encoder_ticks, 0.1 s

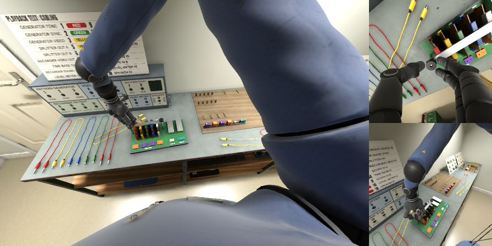R joints 120 -14 -125 99 -44 23 -35, 616 273 140, 1 -1 -100, -54 -84 0, 25, tips 0 -24 176, 15 23 178, -15 23 178. Torso joints 704. Base. Head -7 52. Camera 132 -10 713, 61 -7 -79, -12 -99 0
3415,1890,622,3172,1545,2304,1653,25,0,-24,176,15,23,178,-15,23,178,704,0,0,2048,1969,2637

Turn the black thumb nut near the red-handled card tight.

3450,1867,583,3179,1612,2321,1371,25,0,-25,176,15,22,178,-15,23,177,705,0,0,2048,1969,2637
